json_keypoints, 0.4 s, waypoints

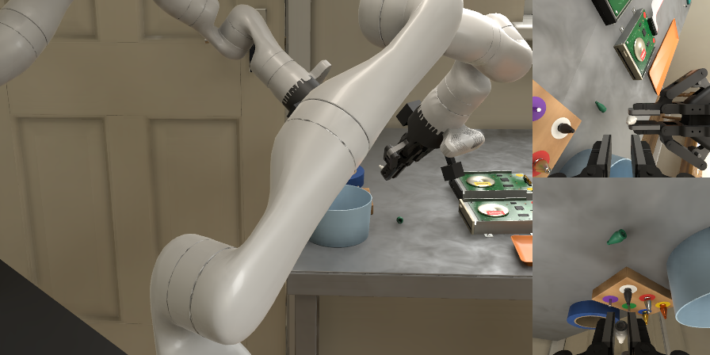R 708 -14 102, 0 62 -78, -100 1 1, 10. L 694 75 123, 19 -79 -58, 0 -59 81, 17. Camera -395 -948 633, 61 71 -36, 75 -66 -1
{"right": {"points": [708.2, -88.6, 196.1, 723.5, -13.9, 102.3, 693.0, -13.5, 102.6]}, "left": {"points": [671.2, 170.1, 192.3, 694.4, 63.9, 138.3, 694.4, 85.6, 108.3]}}

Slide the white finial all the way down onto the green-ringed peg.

{"right": {"points": [701.6, -91.4, 188.9, 714.1, -3.7, 106.8, 686.8, -4.1, 106.8]}, "left": {"points": [675.9, 177.1, 175.5, 697.8, 63.6, 138.3, 697.7, 80.4, 105.3]}}
